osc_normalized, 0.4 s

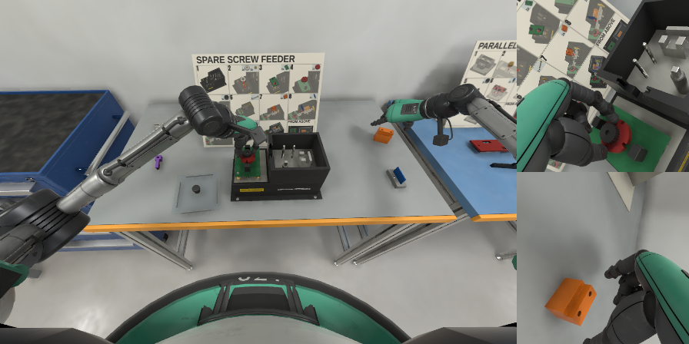R 624 -478 970, 47 -32 -82, 40 91 -12, 63, tips 15 -7 124, 15 100 126, 6 43 74, -10 40 66, -21 39 59. L 442 32 1030, 2 0 -100, -87 48 -1, 6, tips -1 -31 125, 30 -61 126, 6 -44 73, -10 -42 64, -21 -40 58. Base. Head 0 52. Camera 86 0 1414, 60 0 -80, 0 -100 0

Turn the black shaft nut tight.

[0.000, 0.000, 0.000, 0.000, 0.000, 0.000, -0.32, 0.000, 0.000, 0.000, 0.000, 0.000, 0.000, 0.000, 0.000, 0.000, 0.000, 0.000, 0.000, 0.000, 0.000, 0.000, 0.000, 0.000, 0.000, 0.000, 0.000, 0.000, 0.74, 0.083, -0.008, -0.004, -0.072, 0.009, -0.006, 0.000, 0.000, 0.000, 0.000, 0.000, 0.000, 0.000, 0.000, 0.000, 0.000, 0.000, 0.000, 0.000, 0.000]
